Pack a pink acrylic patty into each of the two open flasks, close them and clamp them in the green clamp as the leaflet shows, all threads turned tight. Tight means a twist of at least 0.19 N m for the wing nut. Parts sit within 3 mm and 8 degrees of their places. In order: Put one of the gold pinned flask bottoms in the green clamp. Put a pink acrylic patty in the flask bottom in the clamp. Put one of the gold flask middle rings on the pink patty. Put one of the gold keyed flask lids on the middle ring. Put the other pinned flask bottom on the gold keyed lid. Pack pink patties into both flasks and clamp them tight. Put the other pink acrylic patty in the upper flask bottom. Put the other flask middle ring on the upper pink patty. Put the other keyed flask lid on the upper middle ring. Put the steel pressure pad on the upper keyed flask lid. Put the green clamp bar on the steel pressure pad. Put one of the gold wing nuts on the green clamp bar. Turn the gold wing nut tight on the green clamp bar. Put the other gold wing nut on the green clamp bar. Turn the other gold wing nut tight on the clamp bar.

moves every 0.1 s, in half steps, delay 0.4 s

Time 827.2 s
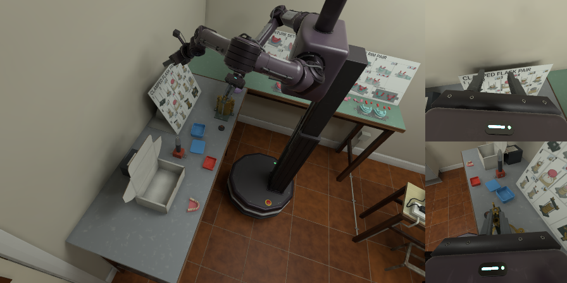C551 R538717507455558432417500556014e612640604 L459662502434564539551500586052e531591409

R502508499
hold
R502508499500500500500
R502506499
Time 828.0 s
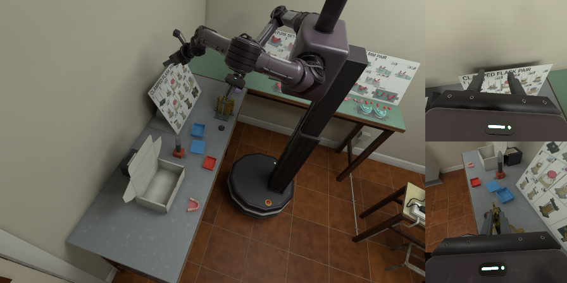C551 R538717507454556431417499556014e613640604 L459662502434564539551500586052e531591409

hold
R501492498
R501482498
R502478499
R504480501
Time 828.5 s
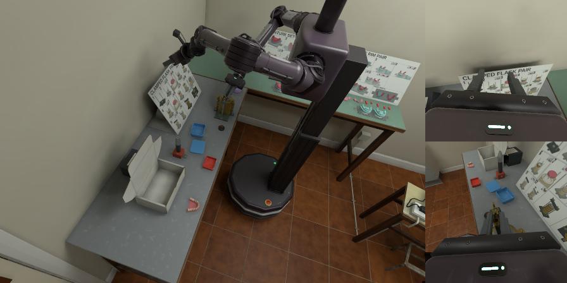C551 R538717507454556431417500555014e613640604 L459662502434564539551500586052e531591409

R505486504502500499500
R505494506505500497500
hold
hold
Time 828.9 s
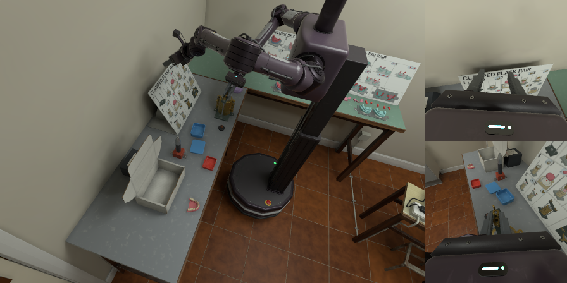C551 R538713507454557432417500556014e614639605 L459663502434564539551500586052e531591409

hold
R511490512
R519482526
R521482543
R517486555500498500500
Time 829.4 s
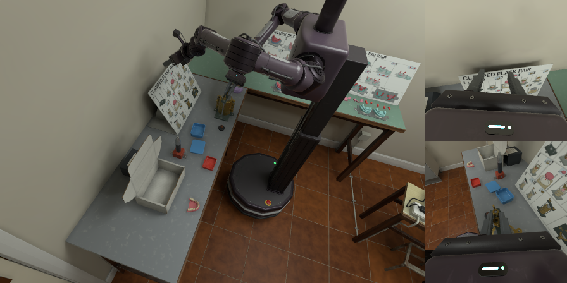C551 R538712508455559433417500556014e614637605 L459662502434564539551500586052e531591409

R515492565
R513500570
R512504566
R515508556
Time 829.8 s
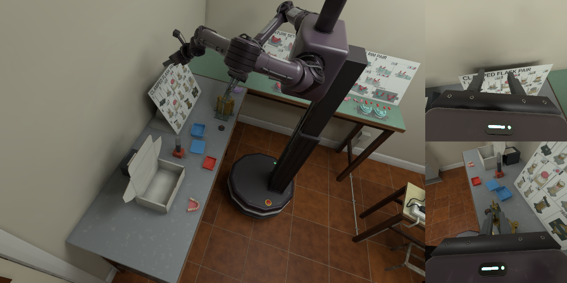C551 R542709517455559433417499555014e624633608 L459662502434564539551500586052e531591409

R515514542
R516518525
R510510509
R504502501
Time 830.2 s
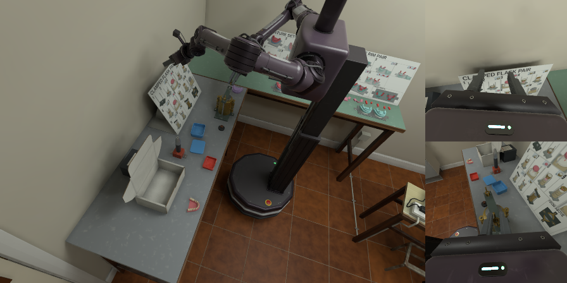C551 R545709530455559432417500555014e632630609 L459662503434564539551500586052e531591409

hold
hold
R499498496
R498498491
